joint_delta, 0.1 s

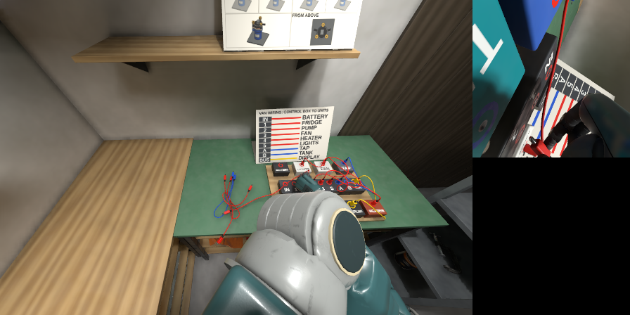R joints -52 -2 56 107 -68 13 28, 76 -593 898, 11 -92 -38, 99 13 -3, 1, tips 16 35 124, 16 57 125, 7 45 63, -10 43 55, -22 42 51. Torso joints 803. Base. Head -54 49. Camera 94 -67 1522, 39 -53 -76, -80 -59 0

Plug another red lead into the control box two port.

R511477527499516558465499t501512496i502488496m500500500r500500500l501500501 B500500500
